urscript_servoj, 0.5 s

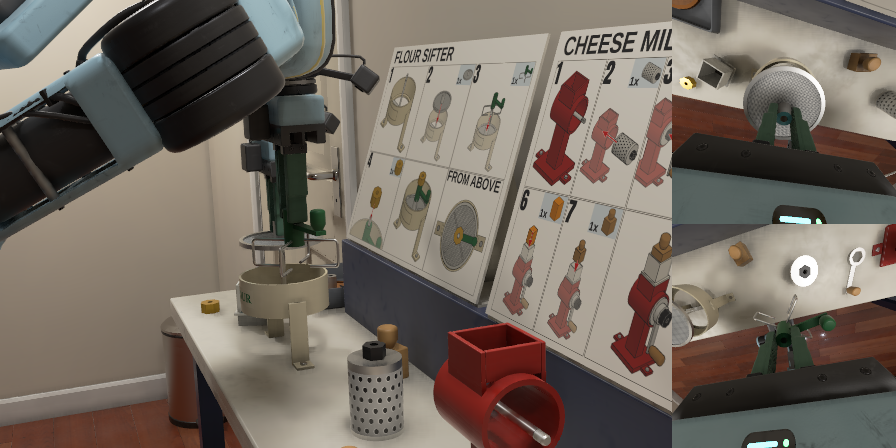R joints 149 38 -95 105 -63 97 -112, 452 -164 240, 0 1 -100, -2 -100 -1, 20. L joints 136 22 -91 92 -73 96 -109, 500 72 179, 0 1 -100, 0 -100 -1, 19. Torso joints 383. Base. Camera 207 -1016 388, 32 93 -19, 94 -33 -5
servoj([2.6060, 0.6686, -1.6547, 1.8296, -1.0972, 1.6942, -1.9477]) # right
rq_move(208) # right
servoj([2.3820, 0.3854, -1.5848, 1.6093, -1.2796, 1.6686, -1.9061]) # left
rq_move(211) # left
set_torso([0.383])
set_base([0.000, 0.000, 0.0000])

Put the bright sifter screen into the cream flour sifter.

rq_move(255) # right
servoj([2.3666, 0.3937, -1.6204, 1.6366, -1.2956, 1.6241, -1.8991]) # left
rq_move(253) # left
